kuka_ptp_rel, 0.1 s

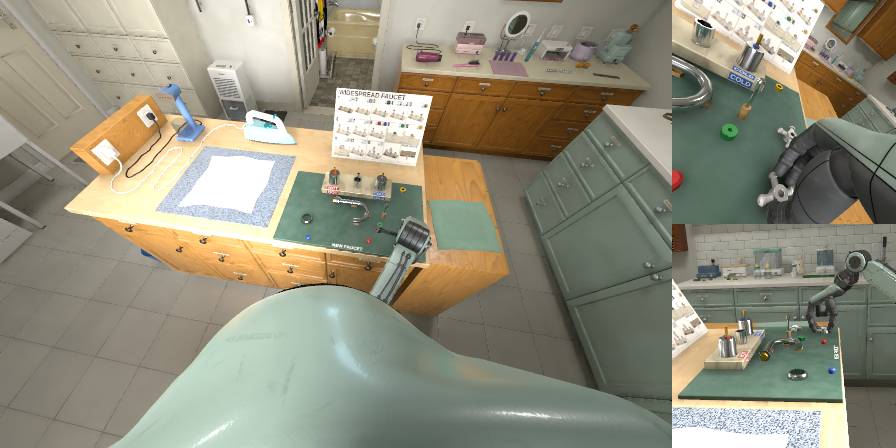R joints 44 5 118 1 -86 -1, 456 -330 31, 0 0 -100, 74 -68 0, 31, tips 20 30 149, 31 81 150, 8 80 150, -13 49 80. Torso joints 654. Camera 100 -13 762, 55 -10 -83, -18 -98 0

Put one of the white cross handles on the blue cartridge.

GRIP(16.5)
SET_thumb({thumb_x -0.1, thumb_y 3.4, thumb_z -0.3})
SET_middle({middle_x 0.0, middle_y -1.1, middle_z -0.5})
SET_ring({ring_x 0.0, ring_y 0.2, ring_z -1.3})
